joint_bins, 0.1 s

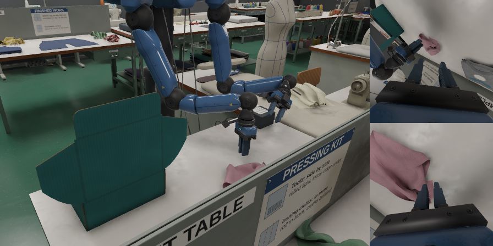R joints -32 20 85 -6 -102 -42, 506 29 70, 10 -5 -99, -95 29 -11, 17. L joints 35 5 103 62 -110 -40, 466 257 158, 32 -79 -53, 58 60 -55, 40. Torso joints 707. Base. Camera 1165 -781 724, -71 53 -46, 59 81 3

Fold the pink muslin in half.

131 133 115 133 131 127 45 128 128 128 128 128 128 109 128 128 128 128
